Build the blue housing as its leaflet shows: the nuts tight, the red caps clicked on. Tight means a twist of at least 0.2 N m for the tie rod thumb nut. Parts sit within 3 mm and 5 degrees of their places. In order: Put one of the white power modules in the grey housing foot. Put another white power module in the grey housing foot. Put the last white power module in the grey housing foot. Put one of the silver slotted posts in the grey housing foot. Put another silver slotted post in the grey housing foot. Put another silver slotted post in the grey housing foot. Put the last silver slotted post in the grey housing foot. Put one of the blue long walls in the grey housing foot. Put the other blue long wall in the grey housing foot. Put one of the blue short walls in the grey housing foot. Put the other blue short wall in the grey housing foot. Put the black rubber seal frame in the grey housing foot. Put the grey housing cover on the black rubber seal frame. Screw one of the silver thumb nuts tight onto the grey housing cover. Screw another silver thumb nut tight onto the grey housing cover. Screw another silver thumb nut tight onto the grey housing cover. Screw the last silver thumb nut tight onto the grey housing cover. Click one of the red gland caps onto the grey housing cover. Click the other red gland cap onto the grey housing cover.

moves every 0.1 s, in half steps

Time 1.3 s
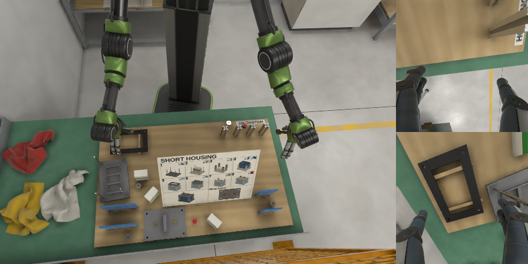C565 R426781370500600500487500401126t500425646i512574647m488574647e434695433 L626782369500600500513500599126t500575645i512426647m488426647e587687420

R498498504 L498496504
R499508510490500501500 L505488490492500496500
R501520522474500502500 L516478469483502491500
R504528540460500506500 L525468451475502486500
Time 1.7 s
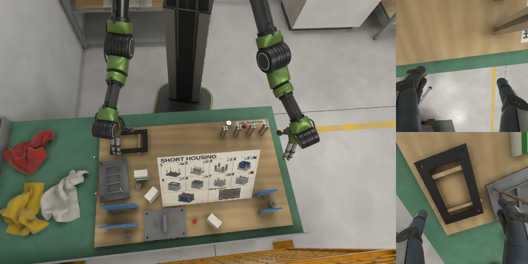C565 R427784371499600492487492401126t500425646i512574647m488574647e435700439 L628780365503600495513505599126t500575645i512426647m488426647e586688421

R506512564456500505500 L529458450471496486500
R509492583458500505500 L527452456473490488500
R510480599464498504500 L524454471476474493500
R507480609472496504500 L519462491486454501500
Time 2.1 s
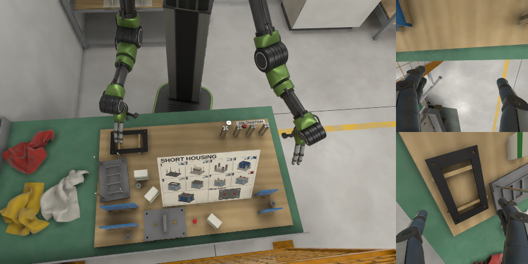C565 R428783385496595468489468406126t500425646i512574647m488574647e439717468 L633773358510597480505519598126t500575645i512426647m488426647e585692424

R501496614482492505500 L515472511491436509500
R495520616496490504500 L515478519495424514500
R491542618506486504500 L515480523495420514500
R488550622512484503500 L517480519495420514500
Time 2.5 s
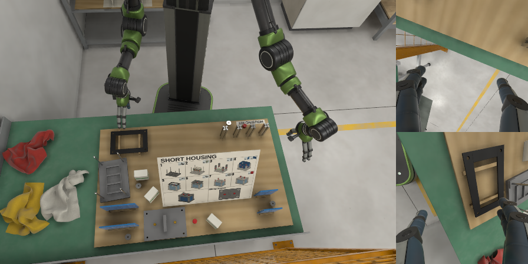C565 R428786404496594465496465406126t500425646i512574647m488574647e441722491 L636769360512598482461522589126t500575645i512426647m488426647e590690425

R486552623514484503500 L519478515495422514500
R488550626516486501500 L523476511495422514500
R492548624516488501500 L527472512495420514500
R496544626518488501500 L531464510495420514500
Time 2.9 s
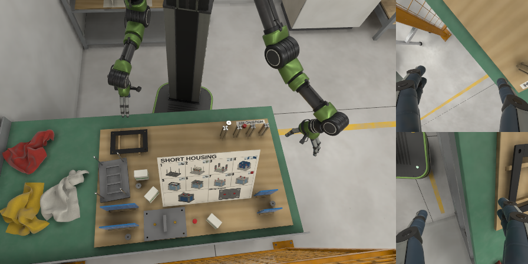C565 R426794423498596472503472404126t500425646i512574647m488574647e444722506 L639766362512598485427519565126t500575645i512426647m488426647e595688427

R502544624520492501500 L538454508497420516500
R507550621522496499500 L544442509499422516500
R515560615524502497500 L550430509503422516500
R523564612526506498500 L556416509505422516500
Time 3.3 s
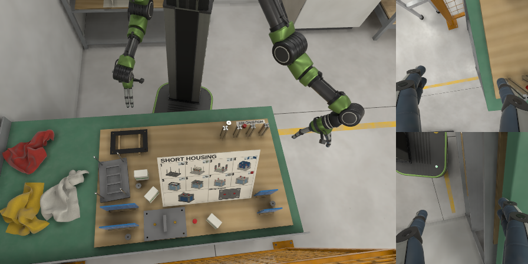C565 R428804447499599486506486401126t500425646i512574647m488574647e447720517 L648756363509599490402511518126t500575645i512426647m488426647e602685429

R529566610524510497500 L559402512507422516500
R533564610520512497500 L563390516507422514500
R535562612514516497500 L565382520507424512500
R537562613508516499500 L565380524507426510500
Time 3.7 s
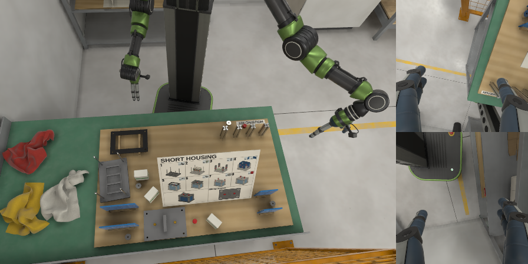C565 R434815466500600498498498400126t500425646i512574647m488574647e447719523 L659737365503600498404503472126t500575645i512426647m488426647e610678430

R535558608506516498500 L565378526505426508500
R532554598504514498500 L561378526505428508500
R527546584502512498500 L559382526508430506500
R522538569500510498500 L553392521508436504500
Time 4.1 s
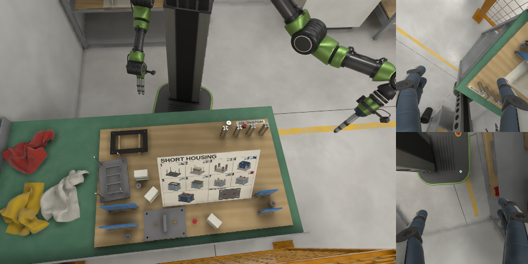C565 R439824482500600500490500401126t500425646i512574647m488574647e448716531 L670717370499600502424500435126t500575645i512426647m488426647e617673433

R515526551500506500500 L545406519508446502500
R508514529500504500500 L537424516506456502500
L525444514506468502500
L513466509
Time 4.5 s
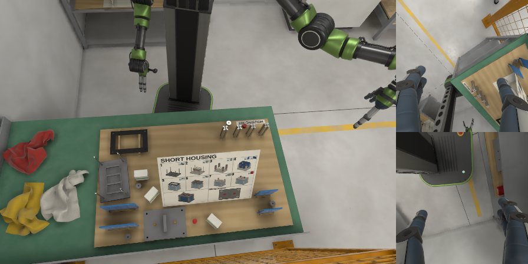C565 R441827487500600500488500401126t500425646i512574647m488574647e447715534 L676705372496600505442502419126t500575645i512426647m488426647e621667434

L504486504502492500500
hold
hold
L498496504
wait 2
L498496506
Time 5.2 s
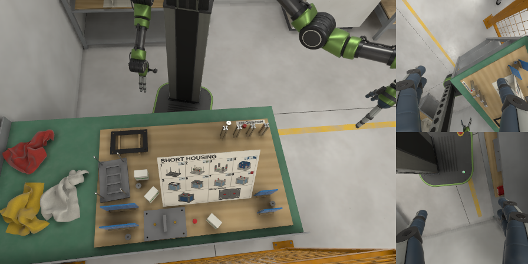C565 R441827487500600500487500401126t500425646i512574647m488574647e447715534 L677704372496600506445503417126t500575645i512426647m488426647e621666434

R498500504 L496494508
hold
hold
hold
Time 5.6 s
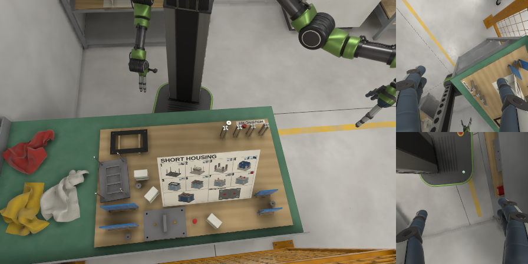C565 R441827487500600500487500401126t500425646i512574647m488574647e448715534 L677703373496600506445503417126t500575645i512426647m488426647e621667434

hold
B500500498
B500501491
B501502480
B502504468
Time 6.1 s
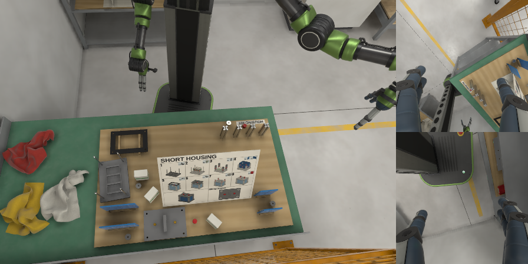C565 R441827489500600500485500401126t500425646i512574647m488574647e449715536 L673703368496600506442502418126t500575645i512426647m488426647e619667431

B503505457
B503506446
B504506437
B504507430
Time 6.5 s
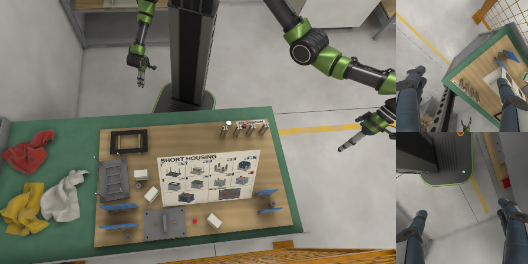C565 R440827496500600500470500405126t500425646i512574647m488574647e455715541 L652703341497600507431502428126t500575645i512426647m488426647e608667412

B504508425
B504509422
R498500502 B505509420
B505508421
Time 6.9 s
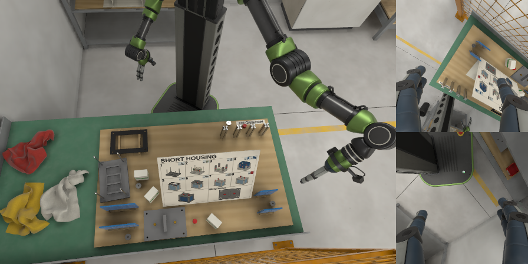C565 R441827507500600500449500414126t500425646i512574647m488574647e466715548 L613703309498600507416503445126t500575645i512426647m488426647e586667388

B505508423
B504508427
B504507433
B504506442
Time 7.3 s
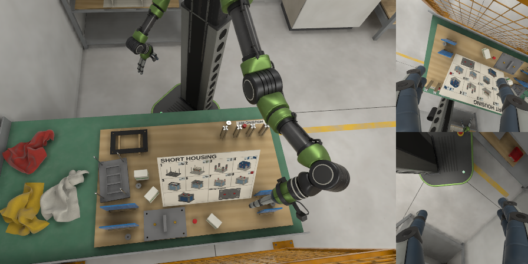C565 R444827518500600500432500427126t500425646i512574647m488574647e477715552 L569703287500600508406503465126t500575645i512426647m488426647e560667370

B503505451
B502504461
B501503473
B501502486
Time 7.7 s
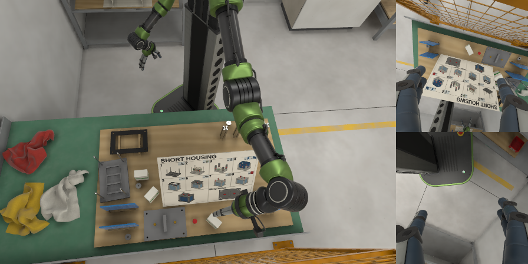C565 R447827523500600500424500435126t500425646i512574647m488574647e484715554 L544703280501600508403503476126t500575645i512426647m488426647e544667362

hold
hold
hold
hold
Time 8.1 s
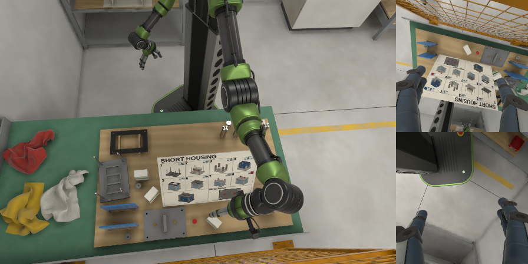C565 R447827523500600500423500436126t500425646i512574647m488574647e484715554 L542703279501600507403503477126t500575645i512426647m488426647e543667362

hold
R500504503 L500502503
R500516503e498516501 L501514504e502514499
R500534503e498534501 L501530504e502532499
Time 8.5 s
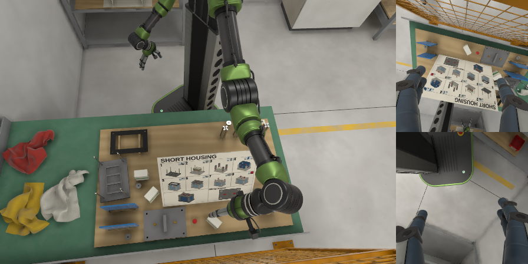C565 R447828523500600500423500436126t500425646i512574647m488574647e484716553 L542704279501600507403503477126t500575645i512426647m488426647e543667362

R500550503e497550500 L501550504e500548500
R501562502e493556498 L500560503e500554500
R501562502e495556497 L500560503e500554500
R500558503e497554500 L500554503e500554500
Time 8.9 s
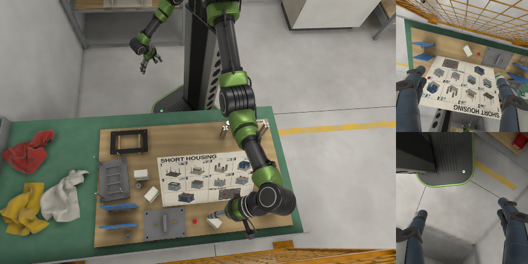C565 R447839523500600500423500436126t500425646i512574647m488574647e483725553 L542715279501600508403503477126t500575645i512426647m488426647e543676362

R500552503e500552500 L501550504e500552500
R500550503e500552500 L501548504e500550500
R501544502e504550505 L501542504e502548499
R501530502e506540508 L501526504e500536497
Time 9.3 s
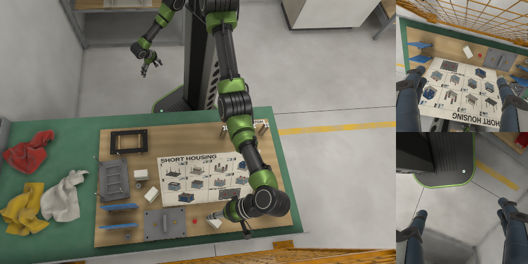C565 R447847523500600500423500436126t500425646i512574647m488574647e484734553 L542724279501600507403503477126t500575645i512426647m488426647e543685362

hold
hold
hold
hold
hold
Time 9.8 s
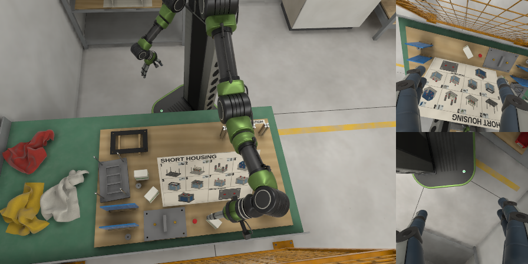C565 R447848523500600500423500436126t500425646i512574647m488574647e484736554 L543724279501600507403503477126t500575645i512426647m488426647e544688362

hold
L508502504
L517504505
R500500503 L517504505
hold
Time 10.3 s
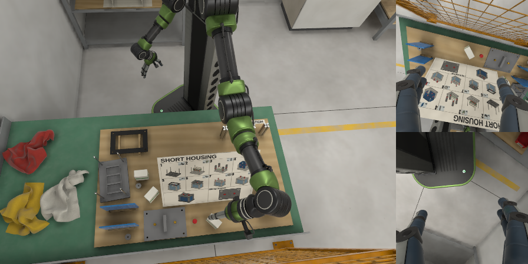C565 R447848523500600500423500436126t500425646i512574647m488574647e484736554 L545725279501600508403503477126t500575645i512426647m488426647e545688362

hold
hold
hold
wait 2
L498498501
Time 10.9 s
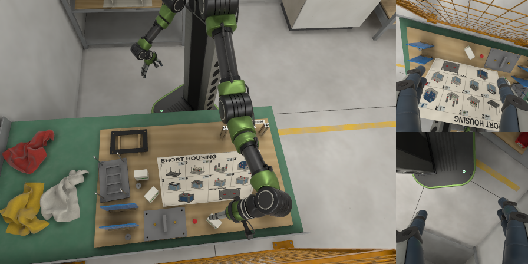C565 R447848523500600500423500436126t500425646i512574647m488574647e484736554 L545725279501600507403503477126t500575645i512426647m488426647e545688362

hold
hold
L500498503
hold
hold
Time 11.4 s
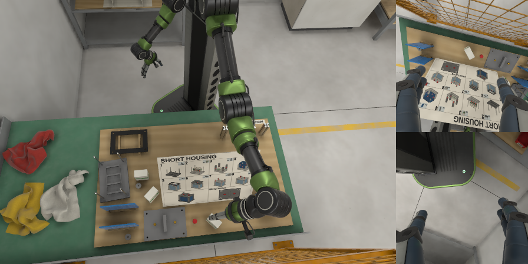C565 R447848523500600500423500436126t500425646i512574647m488574647e484736554 L544726279501600507403503477126t500575645i512426647m488426647e545688362

L494530502497486500500t500492500i500509500m500509500
L488564502494472499500t500488500i500512500m500512500
L480600501493460498500t500489500i500511500m500511500
L479612499492454499500t500489500i500511500m500511500
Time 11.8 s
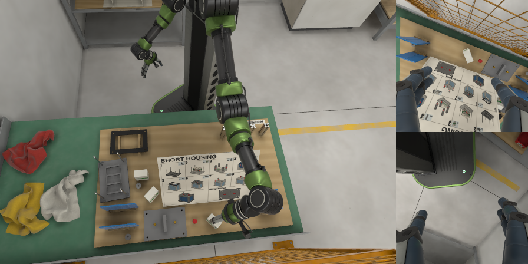C565 R447848523500600500423500436126t500425646i512574647m488574647e484736554 L542737278501600505408503461108t500563646i512438647m488438647e543695365

L476620499492450499500t500489500i500511500m500511500
L479622499492450499500t500489500i500511500m500511500
L479622499494452499500t500489500i500511500m500511500
L479618499494456499500t500489500i500511500m500511500
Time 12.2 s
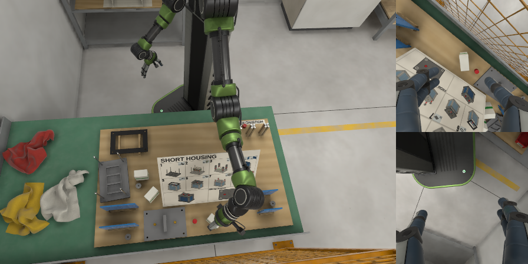C565 R447848523500600500423500436126t500425646i512574647m488574647e484736554 L538759278500600502423501436081t500550646i512452647m488452647e539707373

L484608500494464499500t500489500i500511500m500511500
L487596500496474498500t500498500i500502500m500502500
L493580501497484500500t500486498i500510499m500510499
L497564503t500498500i500502500m500502500
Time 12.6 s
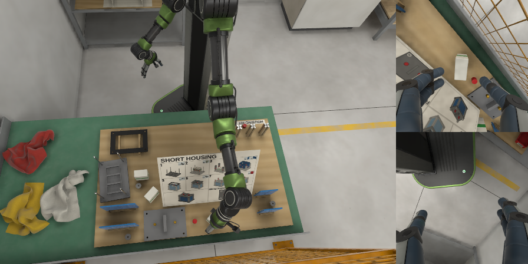C565 R447848523500600500423500436126t500425646i512574647m488574647e484736554 L536775277500600501434500425060t500538645i512461647m488461647e537711375

L500544503t500485498i500512499m500512499
L501524504t500502500i500499500m500499500
L500510503
Li500496500m500496500
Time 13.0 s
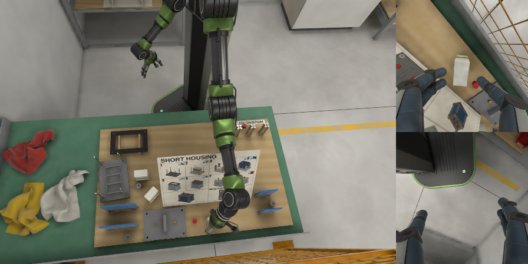C565 R447848523500600500423500436126t500425646i512574647m488574647e484736554 L536780277500600500434500425057t500537645i512463646m488463646e537710375

hold
hold
hold
L501510504t500495500i500505500m500505500
L502524506
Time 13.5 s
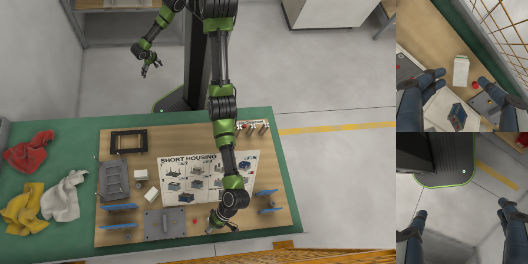C565 R447848523500600500423500436126t500425646i512574647m488574647e484736554 L536781277500600500434500425055t500536645i512464646m488464646e537710375

L502538506t500495500i500505500m500505500
L501542504t500495500i500505500m500505500
L501536504t500495500i500505500m500505500
L501528504t500495500i500505500m500505500
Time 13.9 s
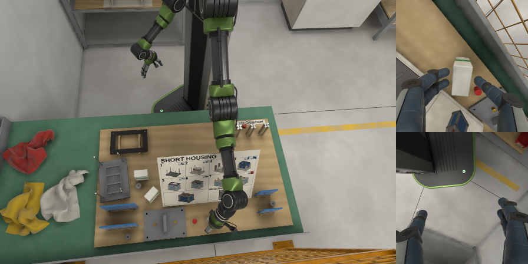C565 R447848523500600500423500436126t500425646i512574647m488574647e484736554 L536788278500600500434500425044t500530645i512470647m488470647e537708373

L501518504t500495500i500505500m500505500
L500512503t500495500i500505500m500505500
Lt500496500i500505500m500505500
Lt500496500i500505500m500505500
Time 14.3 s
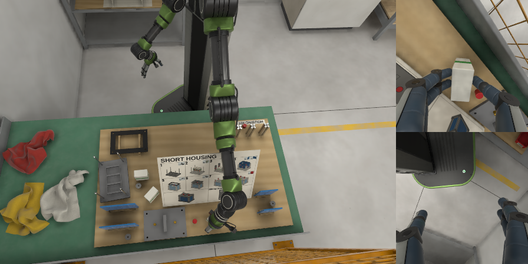C565 R447848523500600500423500436126t500425646i512574647m488574647e484736554 L537791278500600500434500425032t500525645i512476647m488476647e537706372

Lt500496500i500505500m500505500
Lt500496500i500501500m500505500
Lt500495499i500504499m500504499
Lt500483494i500513496m500513496
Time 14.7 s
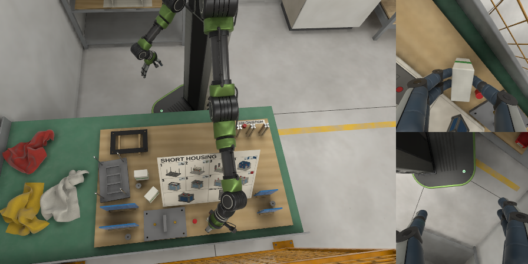C565 R447848523500600500423500436126t500425646i512574647m488574647e484736554 L537791278500600500434500425028t500523645i512477647m488477647e537706372

Lt500473487i500522491m500522491
Lt500471485i500524490m500524490
Lt500471486i500525490m500525490
L500490503t500472486
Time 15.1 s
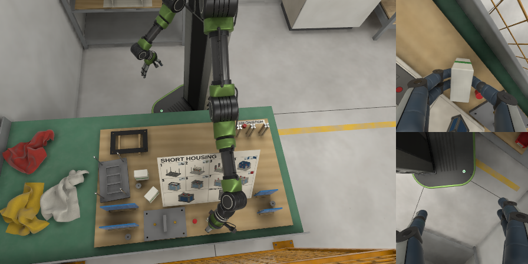C565 R447848523500600500423500436126t500425646i512574647m488574647e484736554 L536791278500600500434500425025t500520644i512478646m488478646e537706372

L497460503500504500500m500526490
L494430505500512500500
L479424512500534500500
L464438522500556500500
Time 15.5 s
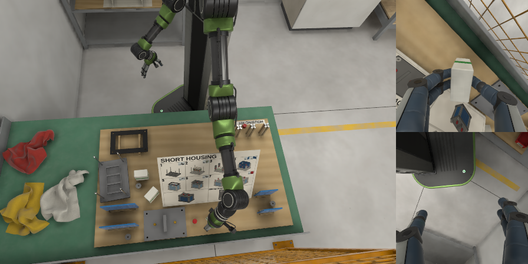C565 R447848523500600500423500436126t500425646i512574647m488574647e484736554 L534781278500600500426500433025t500520644i512478646m488478646e537710375

L450462528500572500500
L446476529498578501500
L446486529498580501500
L446490529498580501500
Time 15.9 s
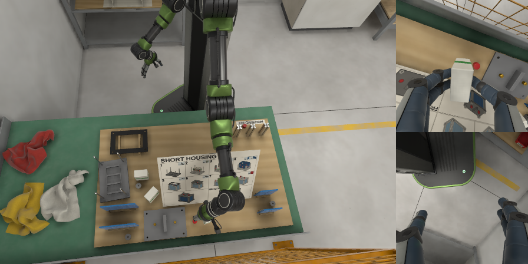C565 R447848523500600500423500436126t500425646i512574647m488574647e484736554 L525778283500600499404500473025t500520644i512478646m488478646e535709374

L444492530500580500500
L446492532500578500500
L444490530497578500500
L446492532497578500500
